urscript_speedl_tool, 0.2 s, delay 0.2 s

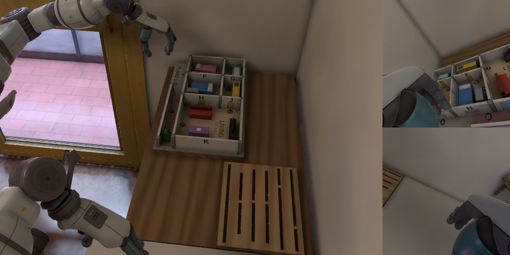R -165 792 428, 0 100 -1, 93 0 -37, 119, tips 21 -14 152, 30 130 154, 6 130 155. L -124 833 1278, 1 100 1, -96 1 -28, 50, tips 21 -22 153, 30 -93 155, 6 -93 154. Base. Camera 1042, 0 70 72, 100 0 0

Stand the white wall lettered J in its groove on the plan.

halt
